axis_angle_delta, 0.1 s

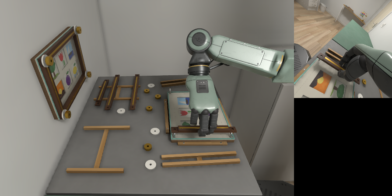R 418 194 844, -1 1 -100, -51 86 1, 17, tips 19 38 149, 30 73 150, 8 74 150, -14 52 68. Base. Camera 286 685 1306, 47 -66 -58, -83 -55 -4

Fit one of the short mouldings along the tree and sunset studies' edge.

position: 0.0 0.0 -0.1; rotation: 0.92 0.39 0.00 0.7; gripper: 0.2; thumb: 0.2 1.6 -0.5; index: -0.1 -0.9 -0.3; middle: 0.0 -0.7 -0.3; ring: 0.0 -0.1 0.1
base: 0.0 0.0 0.0
